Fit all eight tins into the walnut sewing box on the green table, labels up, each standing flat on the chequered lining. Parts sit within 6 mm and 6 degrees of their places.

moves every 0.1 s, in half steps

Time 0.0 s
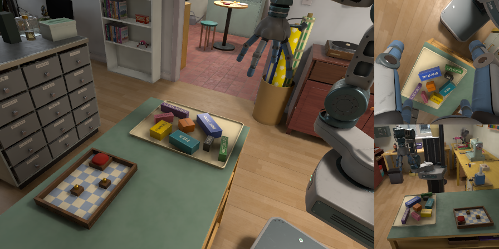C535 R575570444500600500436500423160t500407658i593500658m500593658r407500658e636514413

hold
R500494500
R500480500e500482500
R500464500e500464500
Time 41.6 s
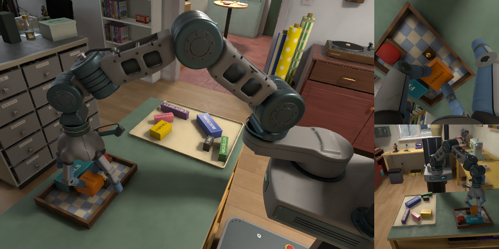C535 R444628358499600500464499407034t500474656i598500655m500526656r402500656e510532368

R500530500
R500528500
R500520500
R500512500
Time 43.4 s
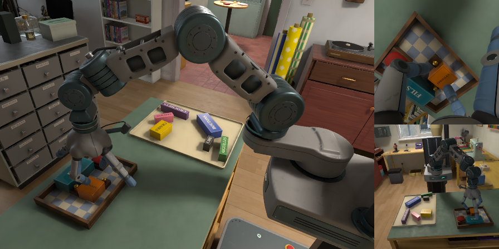C535 R448629366499600500463499407048t500467657i624500638m500534658r376500638e511531372

R547496601501504498500
R557500619
R561500630500504500500
R561498630500504500500
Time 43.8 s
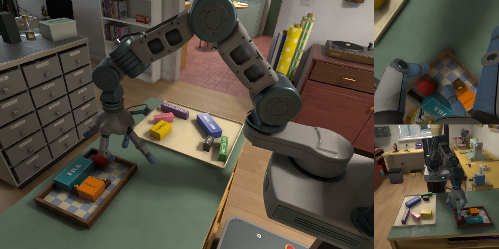C535 R460629391499600500461500408048t500467657i624500638m500534658r376500638e519524385

R561498630
R563500631501504498500
R562500633
R560500632501504498500
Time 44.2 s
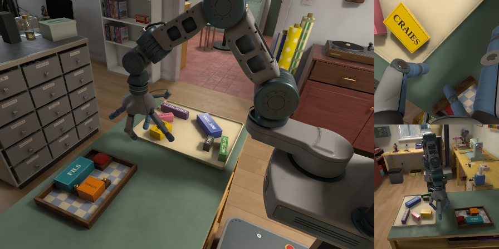C535 R473629418499600500459500409048t500467657i624500638m500534658r376500638e527520401

R561500630500504500500
R561500630500506500500
R563500631
R561502630501504498500
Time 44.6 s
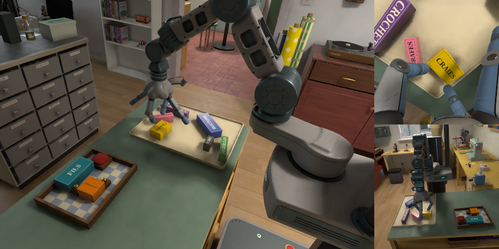C535 R486629445500600500456500410048t500467657i624500638m500534658r376500638e535519416

R560506627501504498500
R557510621500504500500
R547512603500504500500
R538512581
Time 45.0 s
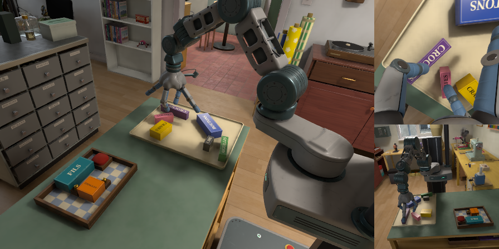C535 R497631469500600499454499411048t500467657i624500638m500534658r376500638e541523430

R524510552
R514508531502502501500
R506504514
hold
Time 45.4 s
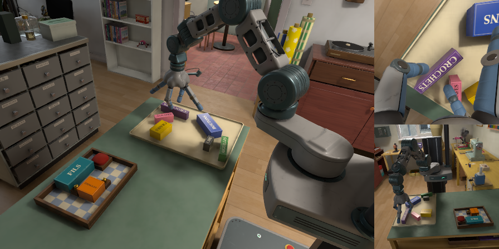C535 R500632475500600500453500412048t500467657i624500638m500534658r376500638e543525435

hold
hold
R499510497t500504501m500495500
R498520499
R500520500t500505500m500495500
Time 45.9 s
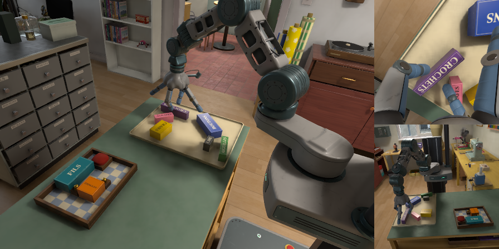C535 R499635475500600500453500412041t500470658i624500638m500530658r376500638e542526435

R500512500t500506500m500495500
Rt500506500m500495500
Rt500505500m500495500
R500500500t500506500m500495500
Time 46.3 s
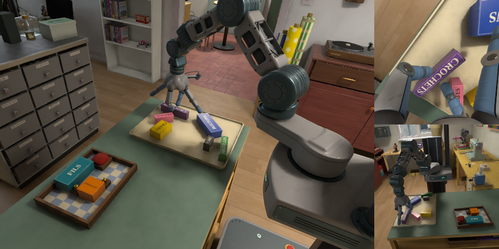C535 R499636475500600500453500412029t500476658i624500638m500525658r376500638e542527436

Rt500506500m500495500
Rt500506500m500495500
Rt500506500m500495500
Rt500506500m500494500
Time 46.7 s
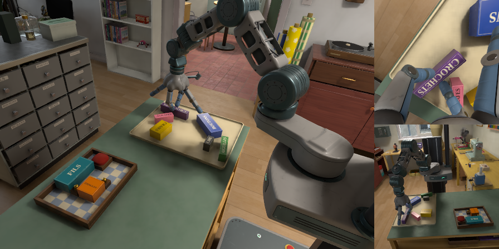C535 R499636475500600500453500412018t500483658i624500638m500520658r376500638e542527436

Rt500503498m500496498
Rt500505496i498500502m500491495r502500502
Ri497500503r504500503
Rt500507498i496500504m500490496r504500504
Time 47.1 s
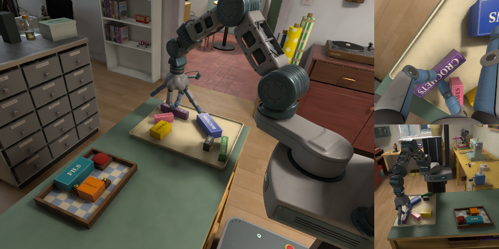C535 R499636475500600500453500412008t500487655i622500640m500514655r378500640e542526436

Rt500505499i496500503m500493498r504500504
Ri496500503m500492497r507500505
Rt500506498i496500503m500491496r505500504
Rt500507497i493500505m500490495r504500503
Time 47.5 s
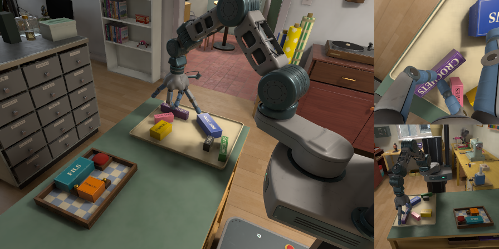C535 R499635475500600500453500412007t500488656i617500644m500515656r384500645e542526436

Rt500507496i493500505m500488494r506500504
Rt500508495i493500505m500487493r506500504
Rt500509495i493500505m500486492r507500504
R500498500i493500504m500485492r507500504
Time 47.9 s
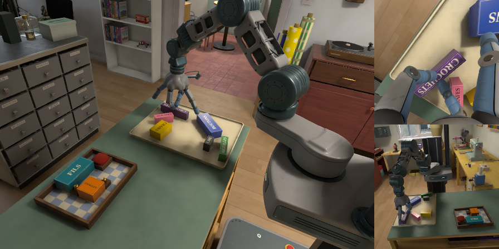C535 R499635475500600500453500412007t500488656i609500650m500514656r391500649e542526436

R500492500t500510494i494500504m500484491r507500504
R500478500t500511494i495500503m500483490
R499466497t500512494i495500503m500481490r505500503
R495456487500504500500t500512493m500480488r505500503
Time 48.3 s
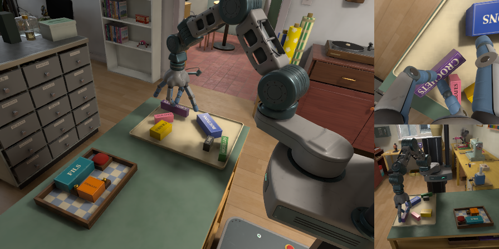C535 R499630474500600500453500412007t500488656i603500653m500515656r397500653e543525435

R489452472500510500500
R480456446501518498500t500513493i497500501r504500502
R472464422501526498500
R459478393498534499500i497500501r503500501
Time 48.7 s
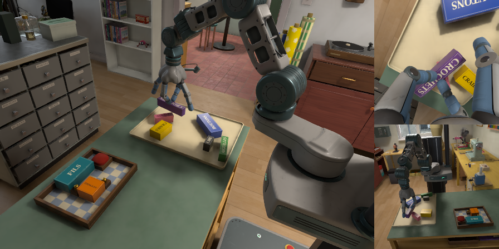C535 R495622462500600501440501420007t500488656i600500655m500515656r401500655e543519426

R453492373498542499500
R449500362500546500500
R448500361500548500500
R448498361500548500500
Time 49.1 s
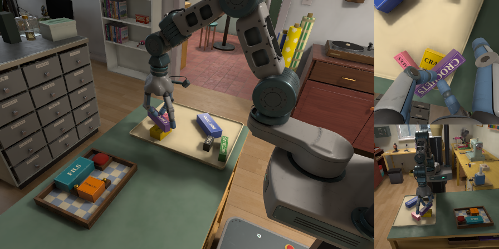C535 R484621433500600501417500444007t500488656i599500655m500515656r403500656e538515410

R447500363498546499500
R448500361498546499500
R448500361500546500500
R449498362500548500500
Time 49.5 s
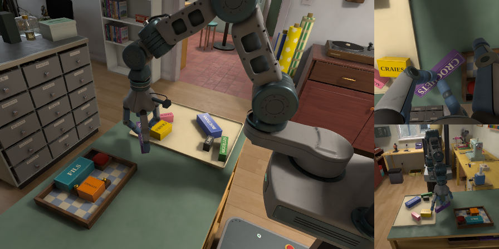C535 R473622404501600501403501475007t500488656i598500655m500515656r403500656e531515394

R449500362499548502500
R449500364499548502500
R447500363500546500500
R449504364500546500500
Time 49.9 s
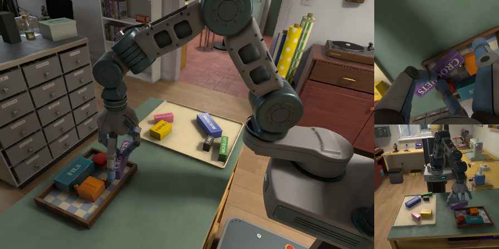C535 R462622375501600500400501509007t500488656i598500655m500515656r403500656e524517377

R452506370499544502500
R461506392499536502500
R470506416499528502500
R480506446499520502500
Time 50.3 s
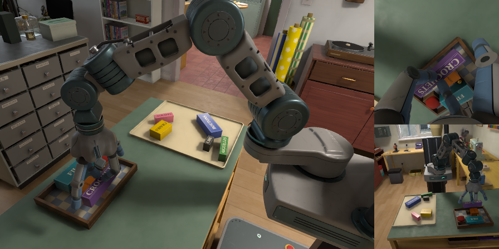C535 R454623354500600500406500533007t500488656i598500655m500515656r403500656e517523363

R486504469499512502500
R493502488
hold
hold
hold
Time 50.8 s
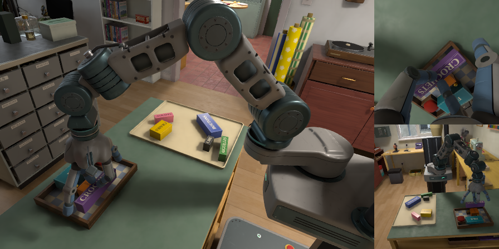C535 R453624351500600500407500536007t500488656i598500655m500515656r403500656e516525361

R502500501
R503500499499502502500
R503502499501502503500
R503506499
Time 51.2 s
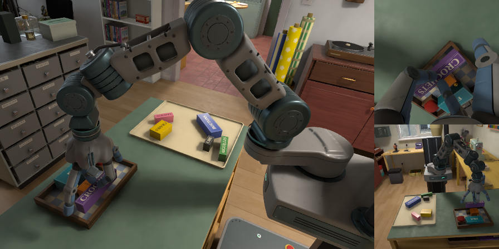C535 R453624351499600500407499537007t500488656i598500655m500515656r403500656e516524361

R501512498
R500518500
R500524500
R500528500
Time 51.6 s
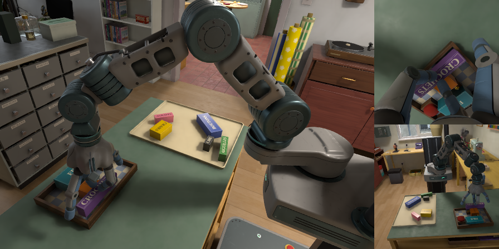C535 R453628351499600501407499537007t500488656i598500655m500515656r403500656e515525360

R500528500
R500526500
R500520500500498500500
R500514500
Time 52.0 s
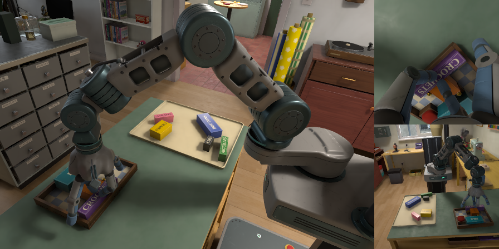C535 R453633351499600501407499536007t500488656i598500655m500515656r403500656e513528360

hold
R500500500
hold
R500500500
hold
Rt500510494i501500500m500482490r497500499
R500498500t500501497i511500494m500493495r487500493
Rt500490501i516500490m500506500r483500490
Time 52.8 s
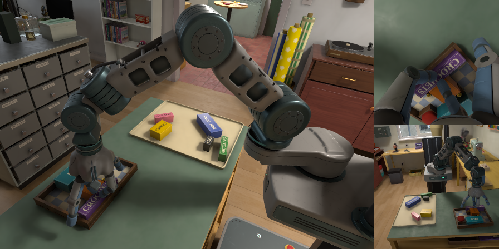C535 R453634351499600501407499536007t500488656i601500654m500514656r400500654e513528360

Rt500487501i519500488m500511501r480500487
R500496500t500487502i517500487m500513502r483500488
R500492500t500493501i512500491m500508502r488500491
R507484504t500498501
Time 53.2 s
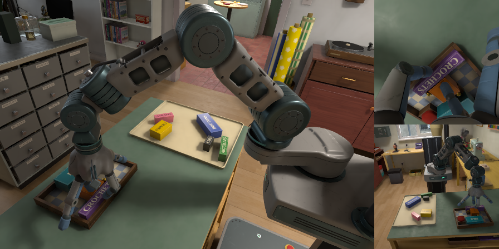C535 R453633351499600501407499536031t500474657i621500641m500525657r378500640e513528360

R517476511
R537476525500498500500t500501500
R556484541
R579494556500496500500
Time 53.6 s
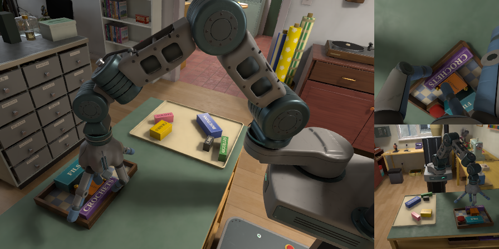C535 R460629355498600501406498535032t500475658i624500638m500526658r376500638e519521363

R604498571499494497500
R619498580499494497500
R622498582501494498500
R622500582501494498500
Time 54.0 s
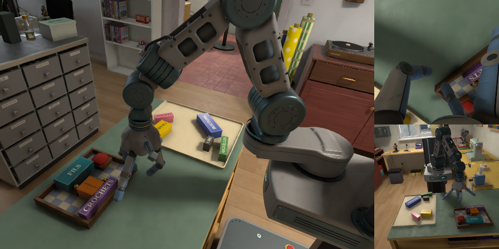C535 R483628371498600500405498531032t500475658i624500638m500526658r376500638e534511373

R622502582499494497500
R607500572499494497500
R576500550
R549500531502498496500
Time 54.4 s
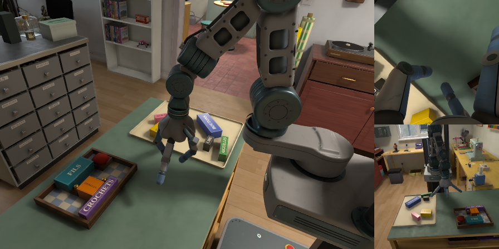C535 R504628385498600499404498528032t500475658i624500638m500525658r376500638e548506381

R538502527502498496500e528496538
R539500530e534498563
R544500533e541500567
R552500534498498499500e549500564
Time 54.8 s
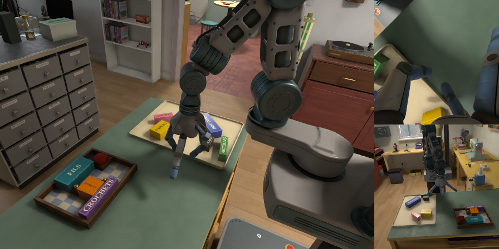C535 R513629392499600500404499527032t500475658i624500638m500525658r376500638e556505392

R565502541498496499500e561500567
R576502550500494500500e570500566
R587504558500494500500e581500562
R602506565499494497500e592502558
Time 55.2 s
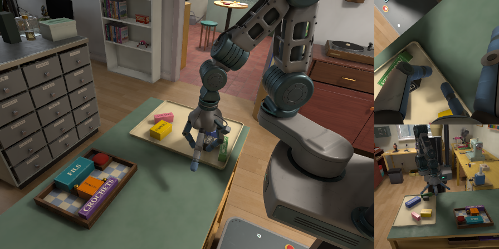C535 R528629402499600501403499523032t500475658i624500638m500525658r376500638e570505405

R603508568e593502547
R587510558498496499500e575504532
R562512541e548504519
R539510526e526502510
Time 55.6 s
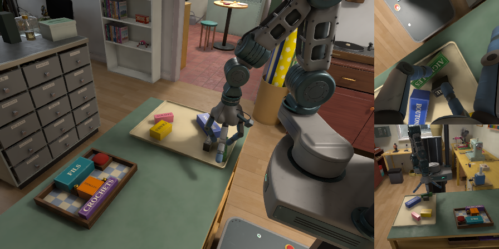C535 R546631413500600500402500520032t500475658i624500638m500525658r376500638e586506412

R522506515e512500503
Re505502503
hold
hold
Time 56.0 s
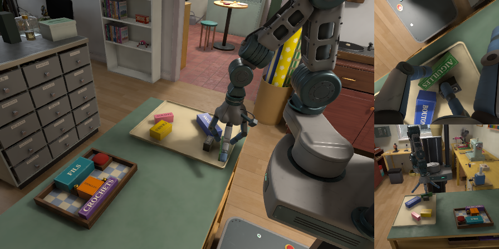C535 R549632415500600500402500520032t500475658i624500638m500525658r376500638e587506413

R500500500500498500500
hold
R500500500500500500500
Rt500505500m500494500
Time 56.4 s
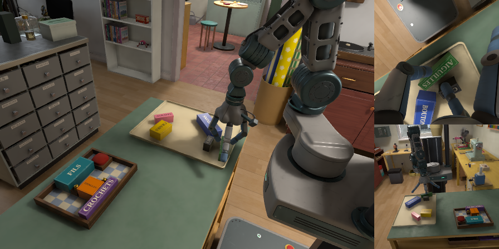C535 R549632415500600500402500520032t500475658i624500638m500525658r376500638e587506413

R498510499
R500520500t500505500
R500520500t500505500m500494500
R500512500t500505500m500494500e495508502
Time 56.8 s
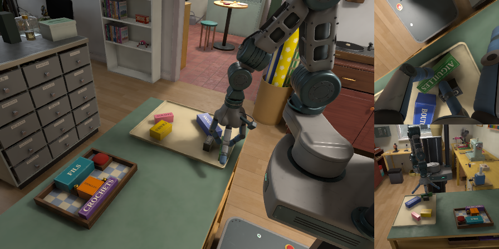C535 R549635415500600500402500520020t500481658i624500638m500519658r376500638e584507413

R500506500t500505500m500494500
Rt500501499m500498499
R500502500t500505497i499500501m500492495r501500501
Ri497500503r503500503
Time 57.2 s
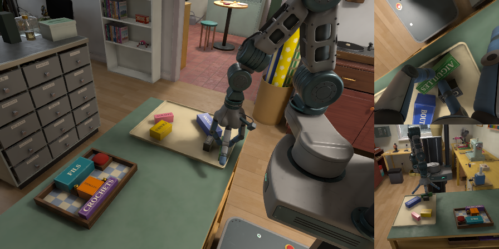C535 R548636415500600500402500520015t500483657i624500638m500517658r376500638e584508413

Rt500506498i496500503m500491496r504500503
Rt500506498i496500504m500491497r504500504
Ri496500503m500492497r504500503
Rt500505498i493500505m500491496r507500505
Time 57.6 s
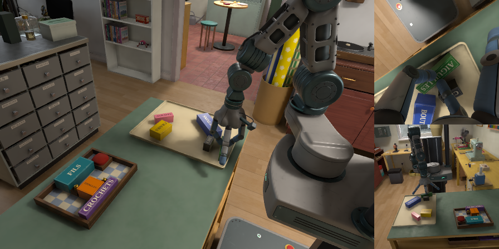C535 R548635415500600500402500520008t500486656i620500642m500513656r380500642e584508413

Rt500506497m500490495
Rt500507496i493500505m500489494r507500505
Rt500508496i494500504m500488493r506500504
R500502500t500509496i494500504m500486493r506500504
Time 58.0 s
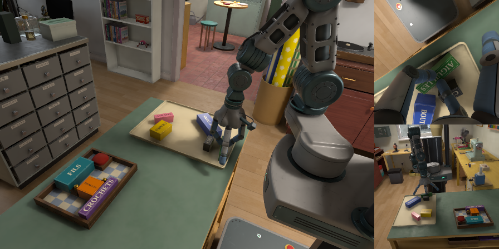C535 R548635415500600500402500520008t500486656i612500648m500513656r388500648e584508413

R500498500t500509495i494500504m500485492r506500504
R500492500t500510495i494500504m500484491r506500504
R500480500t500511494i494500504m500483490r506500504e528494498
R498466499t500512494i495500503m500482489r505500503e543498494
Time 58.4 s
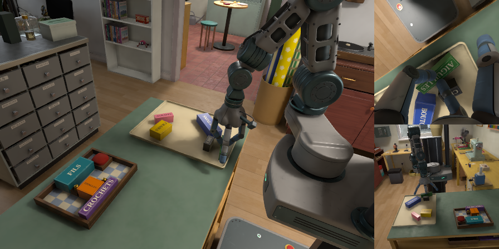C535 R548634415500600500402500520007t500486656i605500652m500513656r395500652e587507413

R489456495t500512493i496500502m500481488r504500502e543496494
R476452490500502500500e528496493
R449458482500504500500t500513493i497500502m500480488r503500502
R428466474500504500500i496500502r504500502
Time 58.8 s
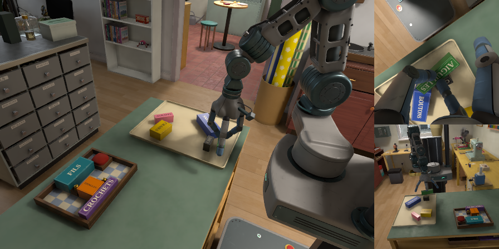C535 R543624413500600500402500521007t500486656i601500654m500513656r399500654e593507412

R404480464500504500500
R382492458500506500500i499500500r501500500
R372500453500506500500i499500500r501500500
R372500453500506500500
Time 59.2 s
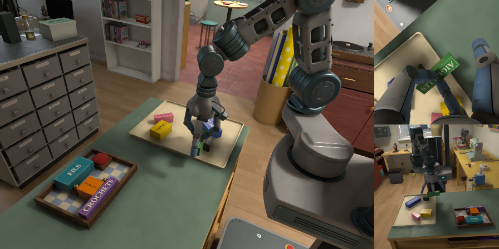C535 R520622405501600500403501525007t500486656i598500656m500513656r402500655e575510409

R373500454502506501500
R373500454501506503500
R374502452499506502500
R373500454499506502500
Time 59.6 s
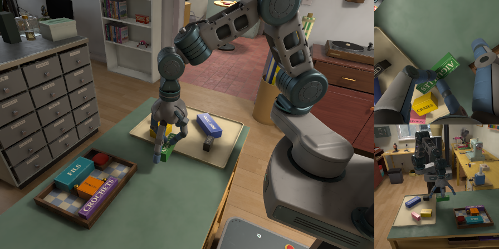C535 R494622395501600500404501529007t500486656i597500656m500513656r402500656e553517404

R373500454501506503500
R373502454501506503500e404554464
R376504453501506503500e403562462
R382506458499506502500
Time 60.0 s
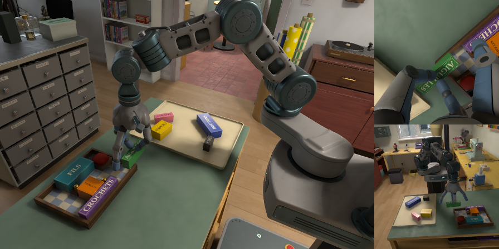C535 R468622386501600500406501534007t500486656i597500656m500513656r402500656e532528397

R400506462499506502500
R421506470
R447504481501502503500
R469504490
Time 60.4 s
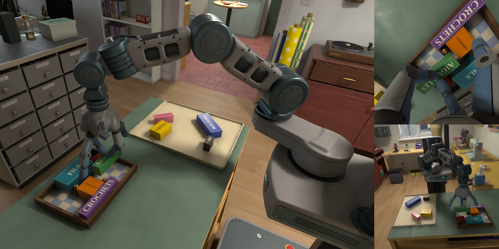C535 R451623379501600500407501537007t500486656i597500656m500513656r402500656e518538390

R487502496
hold
hold
hold
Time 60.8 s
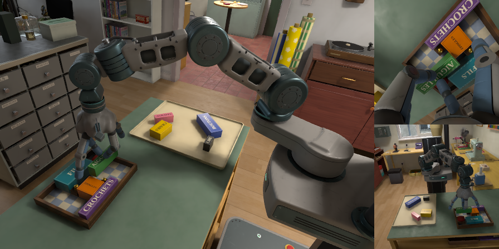C535 R449624379500600500407500537007t500486656i597500656m500513656r402500656e517539389

R501500503501500503500
R501500503502500505500
R502502501
hold
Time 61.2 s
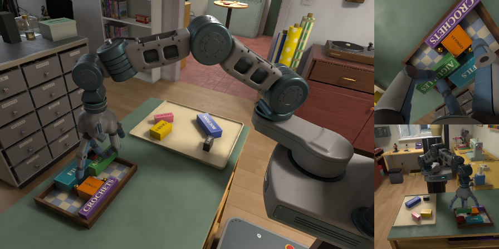C535 R449624379498600501407498537007t500486656i597500656m500513656r402500656e518538389

R500506500
R500510500
R502510501
R500508500
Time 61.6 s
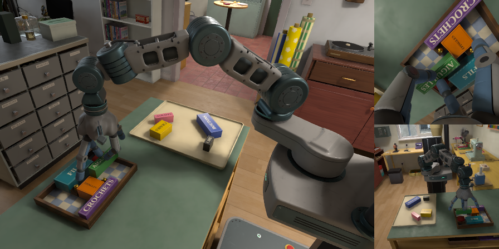C535 R449626379498600501407498537007t500486656i597500656m500513656r402500656e518539389

hold
hold
hold
R500508500
R500518500
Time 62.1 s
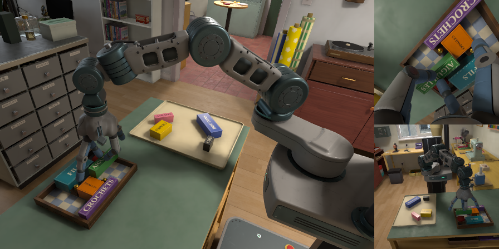C535 R449627379498600501407498537007t500486656i597500656m500513656r402500656e518539389

R500528500
R500530500
R500526500
R499518502
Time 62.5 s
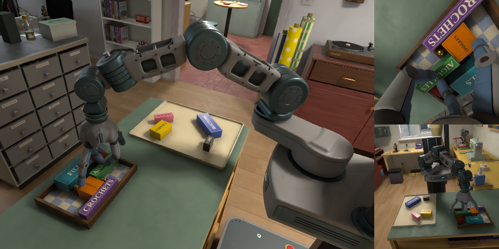C535 R449633379498600501407498537007t500486656i597500656m500513656r402500656e516542389

R502510501500498500500
R500502500
hold
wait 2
Rt500510494i502500499m500483489r498500499
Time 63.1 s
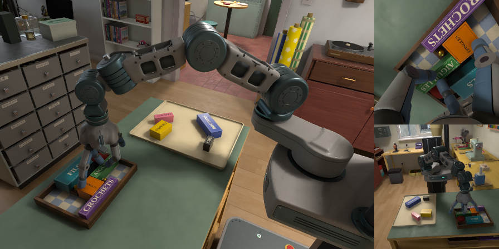C535 R449634379498600501407498536007t500486656i598500656m500513656r402500656e516542389

R500498500t500502497i512500493m500494495r488500493
Rt500492501i520500488m500508500r480500488
Rt500489501i519500488m500513501r481500488
R500494500t500488503i515500490m500515503r485500490
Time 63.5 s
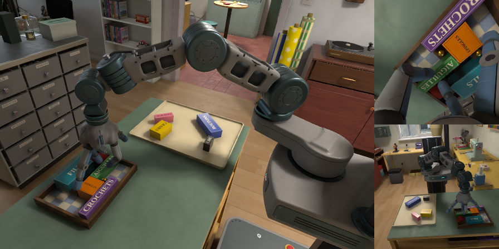C535 R449634379498600501407498536023t500478657i616500645m500520656r384500645e516542389

R502488501t500494501i510500492m500509502r490500492
R506480510500504500500i507500494m500503501r493500494
R513476524500508500500
R524480547500514500500
